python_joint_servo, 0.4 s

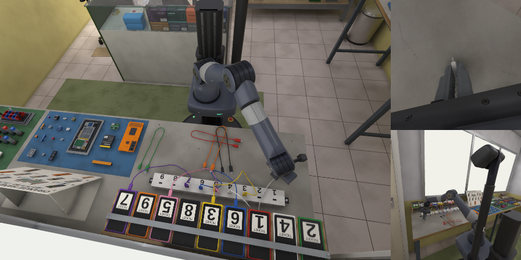R joints -32 60 48 21 77 -110, 526 380 23, -24 25 -94, 70 71 1, 7. Torso joints 463. Base. Camera 891 130 908, -52 -14 -84, -14 99 -8
arm.servo_j([-0.555, 1.046, 0.845, 0.360, 1.339, -1.912])
arm.gripper.move(0.007)
torso.move(0.463)
base.move(0.000, 0.000, 0.000)

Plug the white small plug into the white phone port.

arm.servo_j([-0.555, 0.864, 1.148, 0.464, 1.177, -2.098])
arm.gripper.move(0.000)
